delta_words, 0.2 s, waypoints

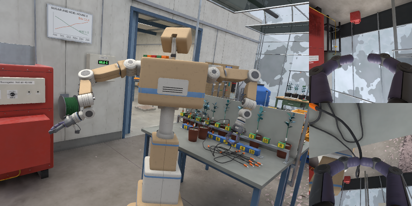R 564 488 1318, -36 92 -14, 36 0 -93, 0, tips 0 -8 130, 0 6 131. L -546 413 1073, -83 51 -22, 25 0 -97, 25, tips 0 21 130, 0 -20 131. Base. Camera 625, 2 18 98, 100 -9 0

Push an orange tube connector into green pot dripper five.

R left 3 up 57 away 23 tipnear 2 cw 8 tipleft 5t500513491i500480485 L right 0 tipaway 0 open 1t500500500i500499500 B500500500
